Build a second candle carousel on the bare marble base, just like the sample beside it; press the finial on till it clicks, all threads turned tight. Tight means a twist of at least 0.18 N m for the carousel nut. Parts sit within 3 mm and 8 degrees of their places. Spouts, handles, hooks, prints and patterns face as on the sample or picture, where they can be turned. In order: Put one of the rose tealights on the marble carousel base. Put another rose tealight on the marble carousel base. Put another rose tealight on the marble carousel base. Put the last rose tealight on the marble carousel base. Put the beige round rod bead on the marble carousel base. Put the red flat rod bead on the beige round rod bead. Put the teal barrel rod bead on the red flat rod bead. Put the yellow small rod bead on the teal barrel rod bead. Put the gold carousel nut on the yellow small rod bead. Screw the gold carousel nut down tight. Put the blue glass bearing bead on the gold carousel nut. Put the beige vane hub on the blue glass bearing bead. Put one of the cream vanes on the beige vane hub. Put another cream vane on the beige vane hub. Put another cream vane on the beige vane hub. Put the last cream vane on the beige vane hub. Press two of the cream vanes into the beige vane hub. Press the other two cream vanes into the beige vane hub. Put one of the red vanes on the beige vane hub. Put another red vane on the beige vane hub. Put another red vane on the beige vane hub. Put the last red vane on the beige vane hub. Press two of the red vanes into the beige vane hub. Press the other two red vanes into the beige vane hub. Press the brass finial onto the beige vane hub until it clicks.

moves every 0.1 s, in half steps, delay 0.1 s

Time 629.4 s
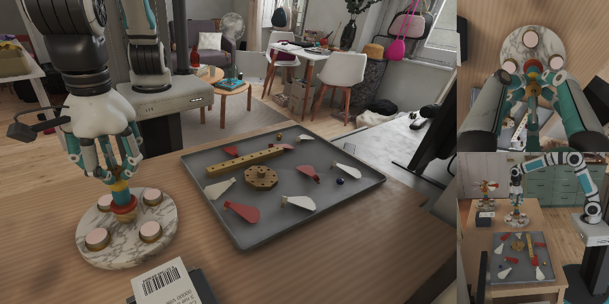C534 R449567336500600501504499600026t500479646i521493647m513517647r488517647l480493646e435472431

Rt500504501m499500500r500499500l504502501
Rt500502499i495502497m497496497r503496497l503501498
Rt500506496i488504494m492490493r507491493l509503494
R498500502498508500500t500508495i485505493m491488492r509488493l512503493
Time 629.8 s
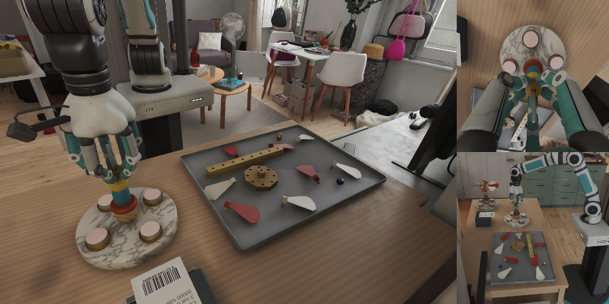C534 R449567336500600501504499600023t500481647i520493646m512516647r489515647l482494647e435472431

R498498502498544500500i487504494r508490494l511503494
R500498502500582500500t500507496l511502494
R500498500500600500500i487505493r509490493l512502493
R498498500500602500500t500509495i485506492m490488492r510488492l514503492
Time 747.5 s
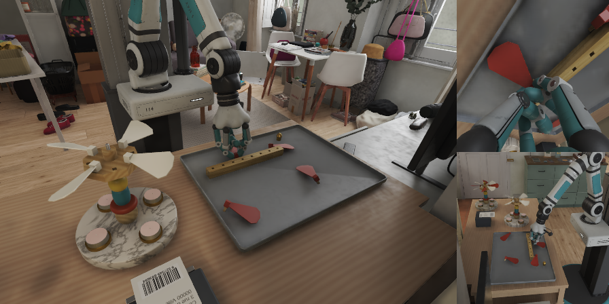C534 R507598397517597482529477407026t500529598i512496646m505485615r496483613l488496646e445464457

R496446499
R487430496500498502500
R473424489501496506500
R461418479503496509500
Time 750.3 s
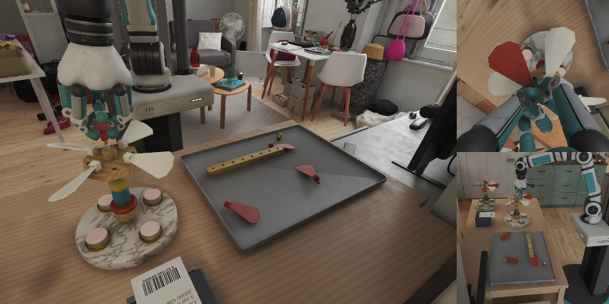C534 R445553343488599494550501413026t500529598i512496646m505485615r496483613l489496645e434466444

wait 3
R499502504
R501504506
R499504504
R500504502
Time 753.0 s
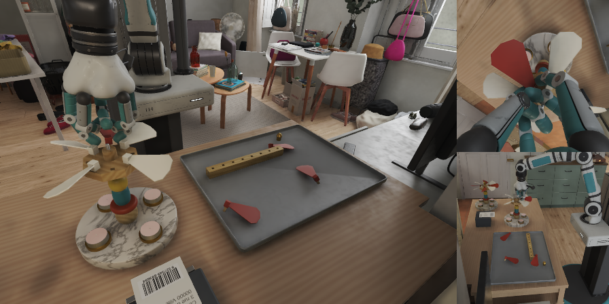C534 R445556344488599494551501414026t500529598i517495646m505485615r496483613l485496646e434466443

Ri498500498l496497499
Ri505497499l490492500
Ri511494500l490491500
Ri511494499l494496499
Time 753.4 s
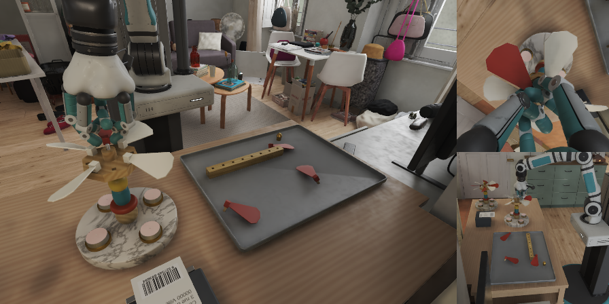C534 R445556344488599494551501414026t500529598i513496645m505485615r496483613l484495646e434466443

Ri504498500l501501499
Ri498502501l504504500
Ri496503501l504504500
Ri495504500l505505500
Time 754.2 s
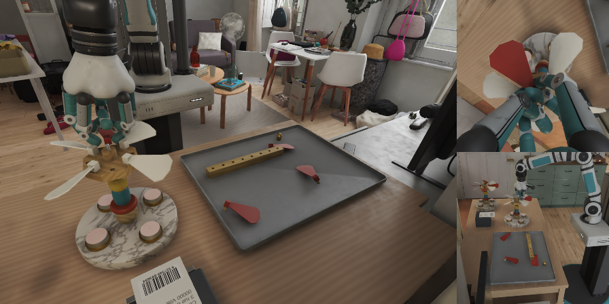C534 R445556344488599494551501414026t500529598i517495646m505485615r496483613l484496646e434466443

Rl499499500
R500494502
R502474502498502498500
R506454503
R523452508498502498500i500500501l500500501
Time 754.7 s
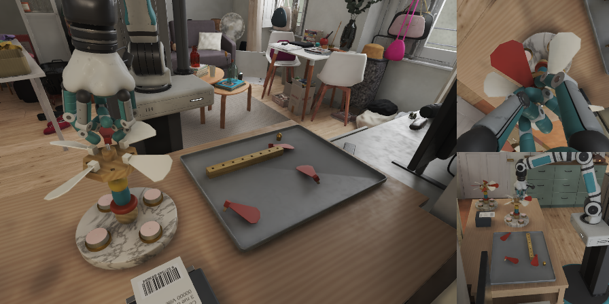C534 R446554344488599494551501414026t500529598i517495646m505485615r496483613l483494646e434466444

R547462512499504496500
R572482520497506495500
R587500525495508493500
R595514526497508493500
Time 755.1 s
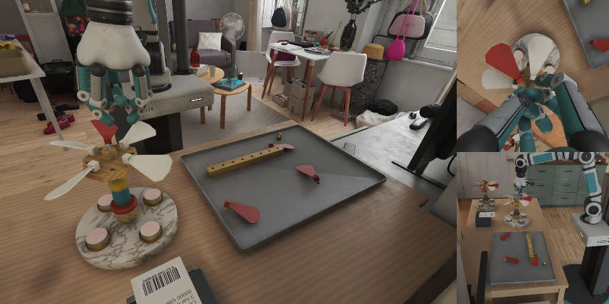C534 R456546346491599493548498412026t500529598i518494647m505485615r496483613l483494647e435465447

R597522527497506493500
R599528529495506491500
R597530528495508491500
R595530528497508491500
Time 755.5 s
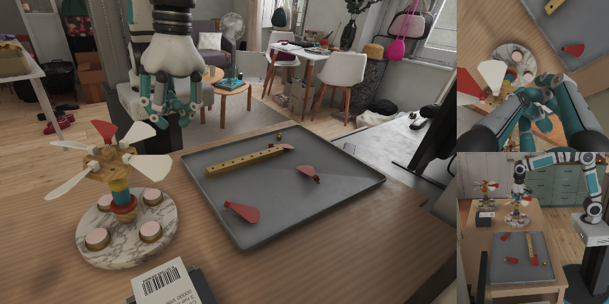C534 R478551352495599490543493410026t500529598i518495647m505485615r496483613l483494647e440465448

R595532528497508491500
R595534528495508491500
R593536528495506491500
R593536526497506491500
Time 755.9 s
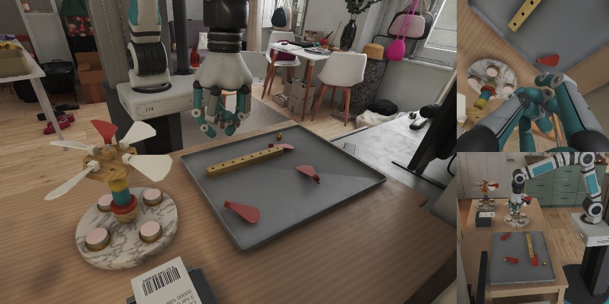C534 R500559358500599487537488408026t500529598i518495647m505485615r496483613l483494647e446467447

R593536526497508491500
R591538526497508491500
R591538526498506489500
R591540527498506489500
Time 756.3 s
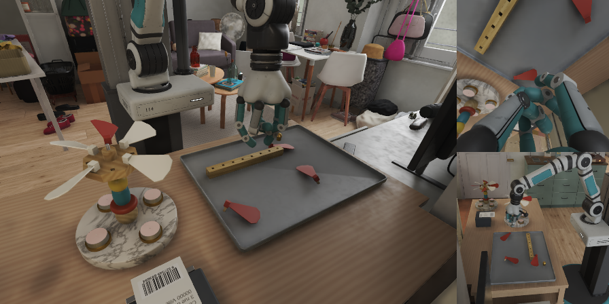C534 R521567363504599485531485406026t500529598i518495647m505485615r496483613l483494647e454470444

R589542527497508491500
R587546525495508491500
R587548523495506491500
R583550524497506491500
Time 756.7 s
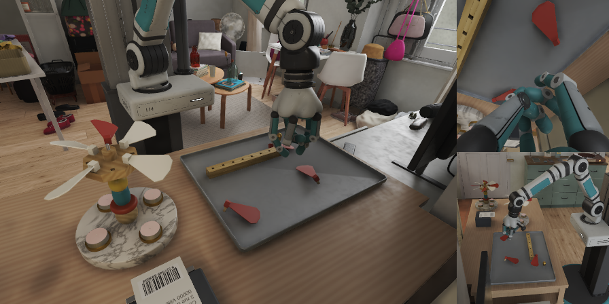C534 R542577369509598482524481405026t500529598i518495647m505485615r496483613l483494647e465475441

R573552523497506491500
R552550517499506492500
R529540509499504494500
R512518502
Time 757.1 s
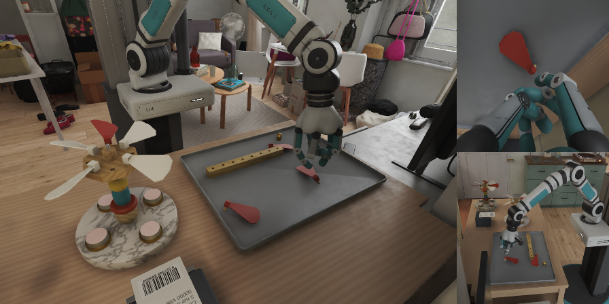C534 R558589374513597481519478404026t500529598i518495647m505485615r496483613l483494647e475483439

R500504502
hold
hold
R498496500
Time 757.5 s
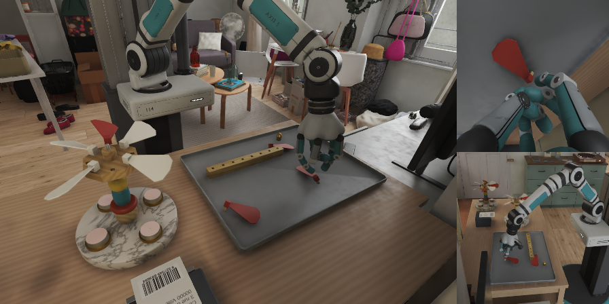C534 R560592374514597480518478404026t500529598i518495647m505485615r496483613l483494647e477484439

hold
R498496500
hold
R496496499
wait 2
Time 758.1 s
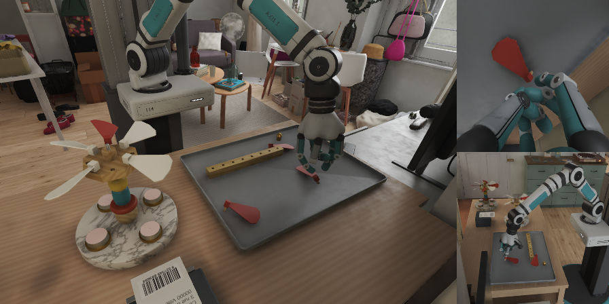C534 R560592374514597480518478404026t500529598i518495647m505485615r496483613l483494647e477484439

R498500500
R498512500
R498524502500500498500
R498528502
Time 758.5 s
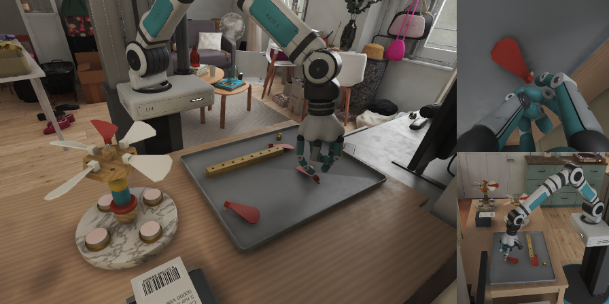C534 R560594374515597480518478404026t500529598i518495647m505485615r496483613l483494647e477484438

R496526499
R496514499
R498502502
hold
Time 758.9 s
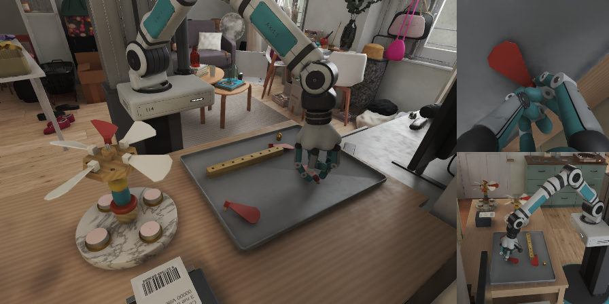C534 R560598374515597480517478404026t500529598i518495647m505485615r496483613l483494647e479486437

hold
Ri494502500l506502500
hold
hold
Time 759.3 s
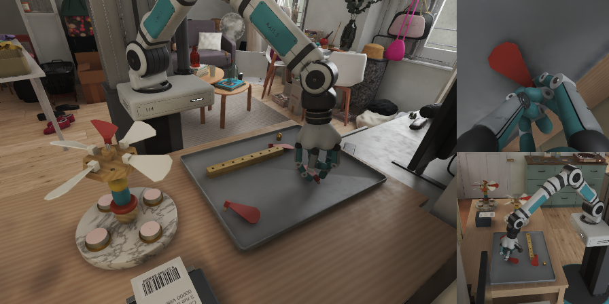C534 R560598374515597480517478404026t500529598i514496647m505485615r496483613l486495647e479486437

Ri496501499
Ri494501498l504501499
Ri492501497l506502498
Ri491501496l507502497
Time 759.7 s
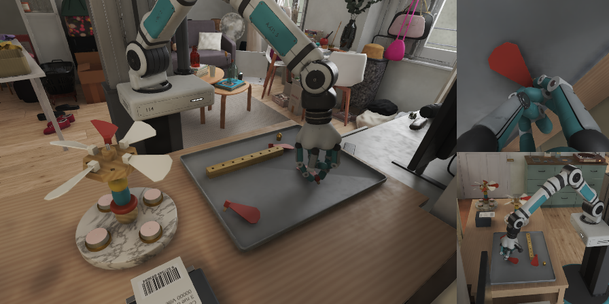C534 R560598374515597480517478404026t500529598i513496647m505485615r496483613l487496648e479486437

Ri491501495l509502495
Ri491500495l510501494
Ri491500494l511500493
hold
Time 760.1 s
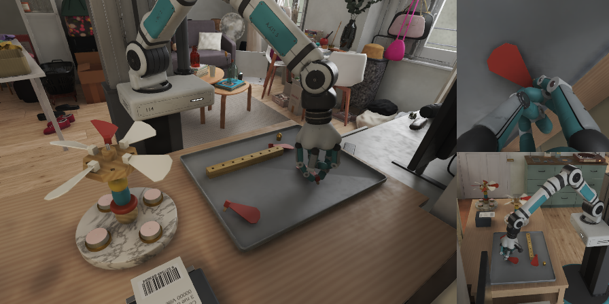C534 R560598374515597480517478404026t500529598i512497647m505485615r496483613l488497647e479486437

hold
hold
hold
R498472500
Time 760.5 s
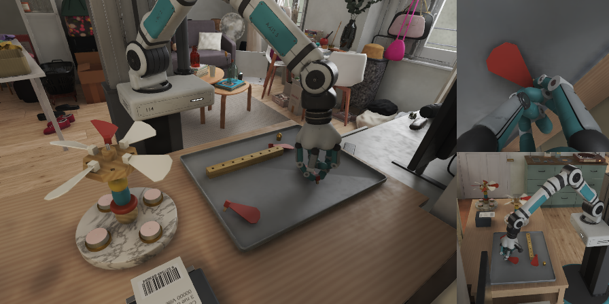C534 R560598374515597480517478404026t500529598i513496647m505485615r496483613l489497645e479486437

R494446499500498500500
R483432495497488504500
R467430488497476506500
R447432479497468508500
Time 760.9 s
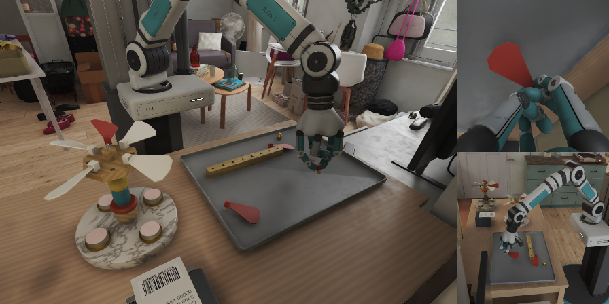C534 R558587373515597480524477406026t500529598i513496647m505485615r496483613l490497645e475482439

R429436474496464510500
R422442471498464510500
R418448468498464510500
R416452468496464510500
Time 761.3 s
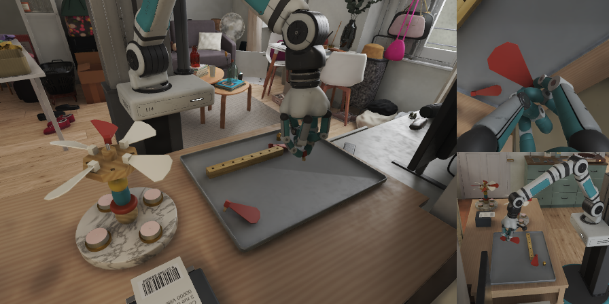C534 R543574367514597482550477416026t500529598i513496647m505485615r496483613l490497645e465475441

R414454469496462510500
R412456469496462510500
R412458469496464510500
R412458469496464510500
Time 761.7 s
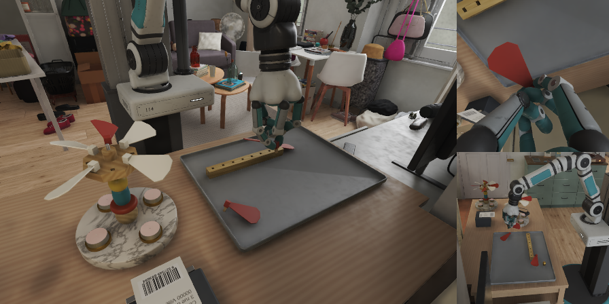C534 R524564360512598483573479435026t500529598i513496647m505485615r496483613l490497645e454470444

R410458469498464510500
R410460469498464510500
R410462469499462508500
R410462469497462508500
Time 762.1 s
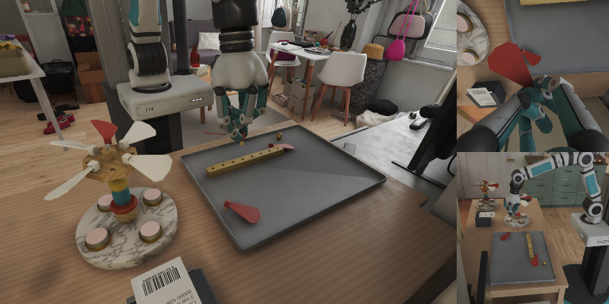C534 R504555353511598484589484458026t500529598i513496647m505485615r496483613l490497645e446467446

R410464469496464510500
R410466471498464510500
R408468470499462508500
R408468468499462508500
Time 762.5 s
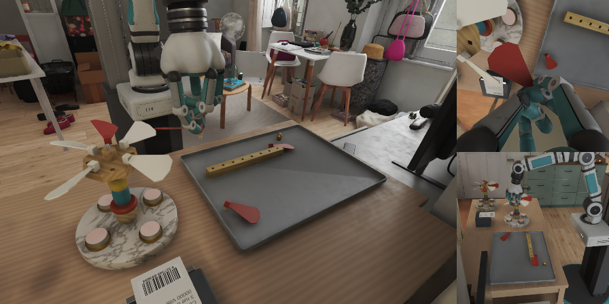C534 R485548346509599486598489485026t500529598i513496647m505485615r496483613l490497645e440466447

R408470470499464508500
R406476470497464508500
R403482472497462508500
R403490472499462508500
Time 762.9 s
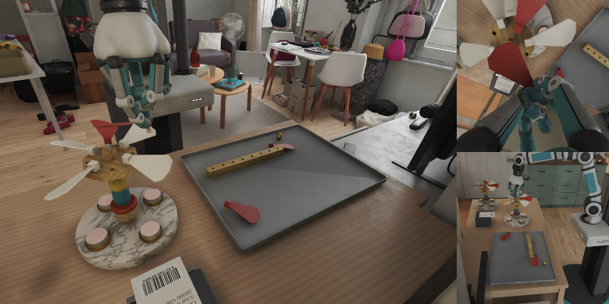C534 R464542339508599486599494514026t500529598i513496647m505485615r496483613l490497645e436466445

R407502472499464508500
R422522479499466508500
R440538486499470506500
R465544494499476504500
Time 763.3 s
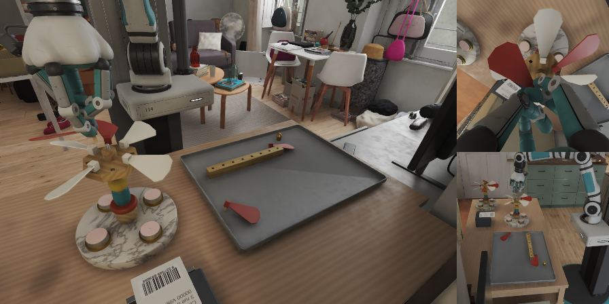C534 R446545333507599488592499540026t500529598i513496647m505485615r496483613l490497645e432467441

R484542499499482504500
R496524501
R498506502
hold
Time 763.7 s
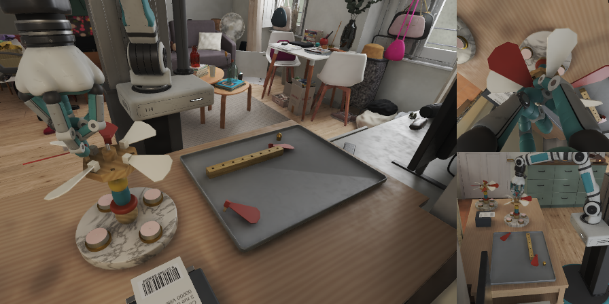C534 R442553332506599489587500549026t500529598i513496647m505485615r496483613l490497645e431468439

hold
hold
R500498502500498500500
R498500502
R495502503
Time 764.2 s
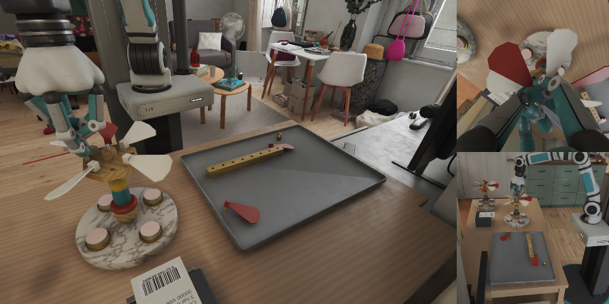C534 R442553332506599489587501550026t500529598i513496647m505485615r496483613l490497645e431468439

R495504503
R497504504
R498504502
R498504502
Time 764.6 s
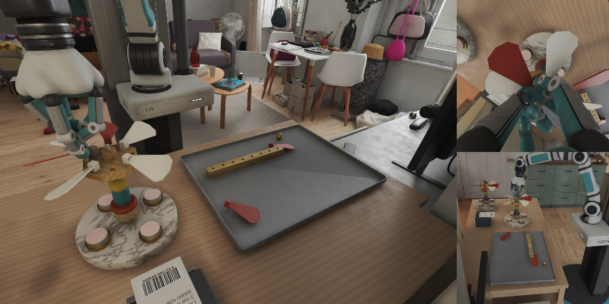C534 R442554332506599489587501550026t500529598i513496647m505485615r496483613l490497645e431468439

R500504502500504500500
R500504502502510502500
R500504500504512503500
R500504500504510503500
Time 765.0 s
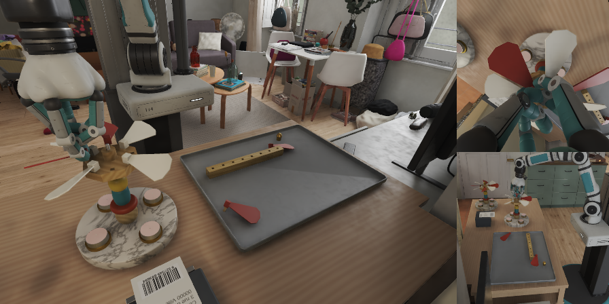C534 R442555332504599490589501545026t500529598i513496647m505485615r496483613l490497645e431468437

R500504500504508503500
hold
hold
hold
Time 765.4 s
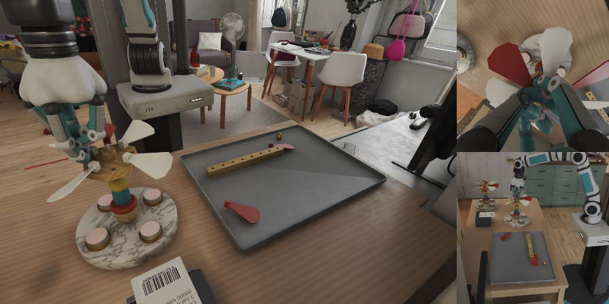C534 R442556332503600491591501542026t500529598i513496646m505485615r496483613l490497645e431469436

Ri507498500l488496500
Ri511497500
Ri512496500l488496500
Ri504499500l495498500
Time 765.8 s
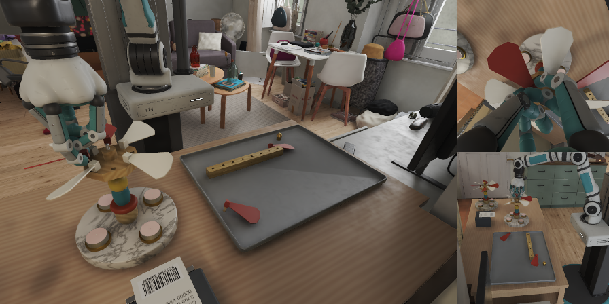C534 R442556332503600491591501542026t500529598i519494646m505485615r496483613l481494645e431469436

Ri497501501l501501501
Ri492503501l504502500
Ri495502501
Ri498501500l502501500
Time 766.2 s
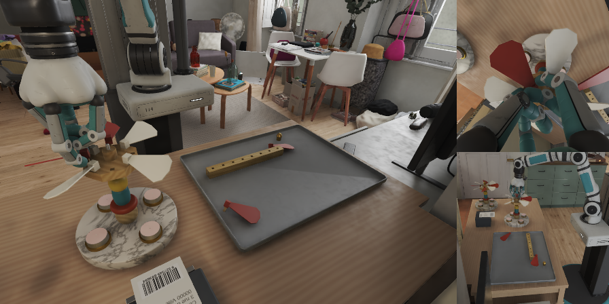C534 R442556332503600491591501542026t500529598i518495647m505485615r496483613l481494645e431469436

hold
hold
hold
hold
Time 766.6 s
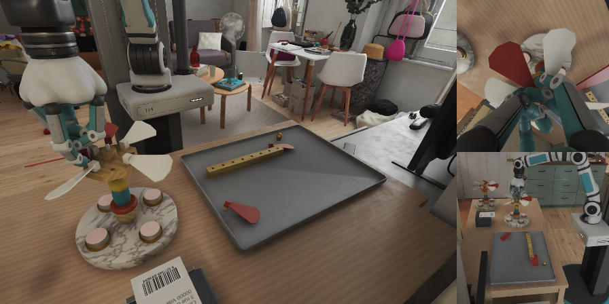C534 R442556332503600491591501542026t500529598i517495647m505485615r496483613l482494645e431469436

Ri500499500l501500501
R499500504
hold
hold
